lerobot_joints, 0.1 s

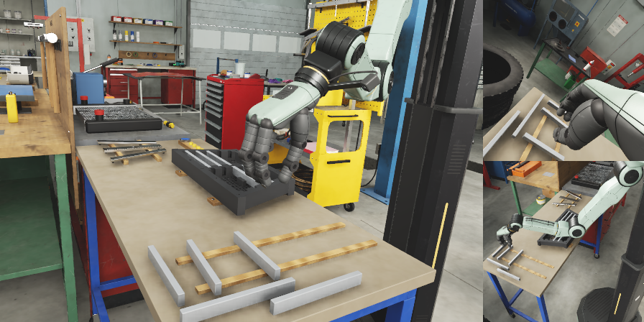R joints -55 32 77 -21 -74 31, 534 544 197, 5 2 -100, 92 38 5, 25, tips 20 34 148, 31 78 150, 8 78 150, -13 48 80. Torso joints 815. Base. Camera 667 1161 398, -12 -95 -28, -99 11 5
{"j1.pos": -54.6, "j2.pos": 31.7, "j3.pos": 77.3, "j4.pos": -20.6, "j5.pos": -74.4, "j6.pos": 31.4, "grip.pos": 21, "thumb_x.pos": 19.6, "thumb_y.pos": 34.2, "thumb_z.pos": 148.4, "index_x.pos": 30.9, "index_y.pos": 77.9, "index_z.pos": 150.0, "middle_x.pos": 8.2, "middle_y.pos": 77.7, "middle_z.pos": 150.1, "ring_x.pos": -13.3, "ring_y.pos": 48.4, "ring_z.pos": 79.6, "t1.pos": 815.5, "forward.pos": 0.0, "left.pos": 0.0, "turn_left.pos": 0.0}

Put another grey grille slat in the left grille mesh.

{"j1.pos": -54.5, "j2.pos": 31.7, "j3.pos": 77.5, "j4.pos": -20.6, "j5.pos": -74.6, "j6.pos": 31.3, "grip.pos": 21, "thumb_x.pos": 19.6, "thumb_y.pos": 34.3, "thumb_z.pos": 148.4, "index_x.pos": 30.9, "index_y.pos": 78.3, "index_z.pos": 149.2, "middle_x.pos": 8.2, "middle_y.pos": 77.6, "middle_z.pos": 150.1, "ring_x.pos": -13.3, "ring_y.pos": 48.5, "ring_z.pos": 78.9, "t1.pos": 812.0, "forward.pos": 0.0, "left.pos": 0.0, "turn_left.pos": 0.0}
